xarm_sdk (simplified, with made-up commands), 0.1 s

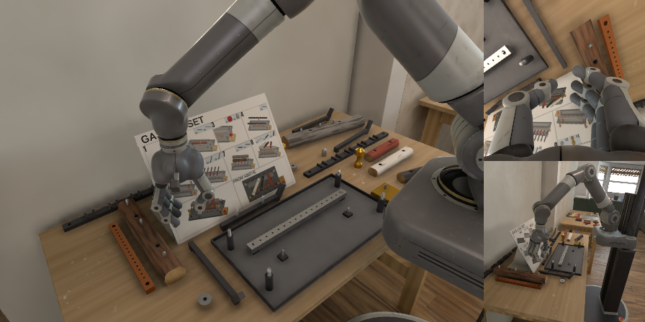R 542 344 125, 1 1 -100, 65 76 1, 25, tips 0 -25 176, 30 23 178, 0 23 178, -30 23 178. Base. Camera -7 654 644, 62 -57 -54, -70 -71 -6
arm.set_servo_cartesian([542.5, 343.9, 125.2, 179.4, 0.2, 139.2])
arm.set_gripper_position(139)
arm.move_thumb(0.0, -25.2, 176.2)
arm.move_index(30.3, 22.8, 178.2)
arm.move_middle(0.0, 23.0, 178.1)
arm.move_ring(-30.3, 23.2, 177.8)
base.move(0.0, 0.0, 0.0)

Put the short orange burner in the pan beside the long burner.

arm.set_servo_cartesian([575.8, 396.0, 120.4, 179.0, 0.4, 150.9])
arm.move_thumb(0.0, -25.0, 176.3)
arm.move_index(30.3, 22.7, 178.3)
arm.move_middle(0.0, 23.4, 178.1)
arm.move_ring(-30.3, 23.0, 177.8)
base.move(0.1, 0.0, 0.0)
